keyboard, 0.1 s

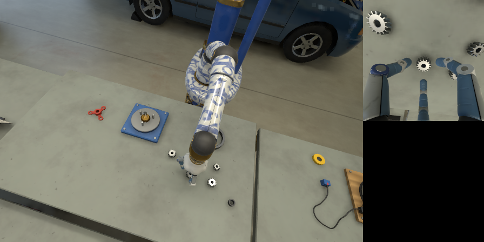R 118 733 249, 0 100 -1, 85 -1 -53, 59, tips 0 -37 147, 33 19 146, -32 18 146. Base. Camera 774, 9 82 56, 99 -11 0

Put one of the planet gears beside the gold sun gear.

> f6 x7 thumb 0 2 0 index -1 -1 0 middle 1 -1 0
